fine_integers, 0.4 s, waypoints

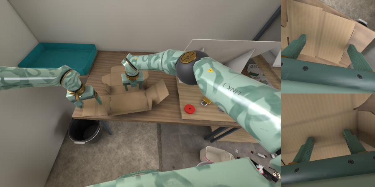R 595 -35 16, 12 0 -99, 2 -100 0, 69. L 509 206 29, -1 -10 -100, -1 100 -10, 96. Base. Head -9 54. Camera 143 -10 585, 58 -9 -81, -15 -99 0
59468,-3464,1575,31338,394,1927,6931,50948,20625,2890,203,-31291,1515,9574,0,0,0,-1512,9501

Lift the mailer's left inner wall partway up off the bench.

59423,-3525,554,31260,379,1945,6988,51086,19663,2915,183,-31173,3044,9574,-1,10,2,-1520,9499
